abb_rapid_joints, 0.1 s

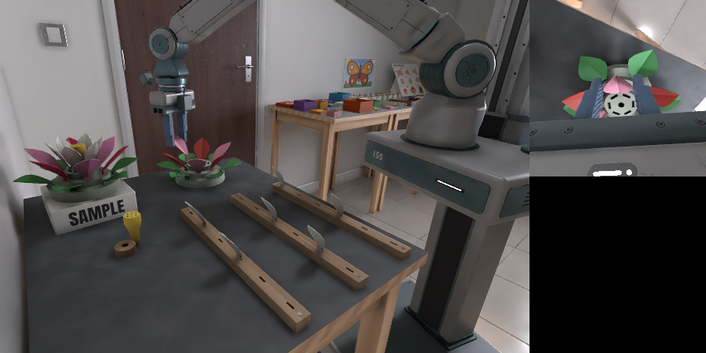R joints 21 53 -11 71 11 57 13, 630 -290 877, 0 0 -100, -72 -70 0, 37. Torso joints 513. Base. Camera 700 497 1080, -35 -86 -37, -93 36 2
MoveAbsJ [21.0,53.4,-10.9,70.6,10.6,56.7,12.6], vmax, fine, tool0;
g_MoveTo 37.0;
Set_torso [513.5];
Set_base [0.0,0.0,0.0];

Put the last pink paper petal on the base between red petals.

MoveAbsJ [21.0,53.8,-10.8,71.2,10.7,55.6,12.4], vmax, fine, tool0;
g_MoveTo 36.6;
